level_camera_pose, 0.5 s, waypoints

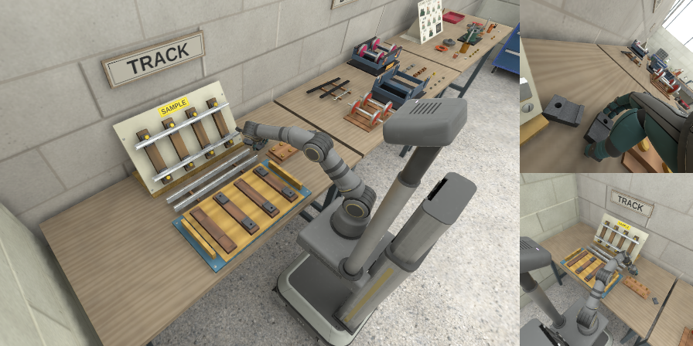R 40 955 1053, -9 99 11, 66 -2 75, 58, tips 13 4 104, 18 74 105, 3 75 105. Base. Camera 969, 3 74 67, 100 -4 0
R510739513491599511566498575058t500500500i500500500m500500500 B500500500

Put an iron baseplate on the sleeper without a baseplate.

R510739513491599511566498575042t500509500i500491500m500491500
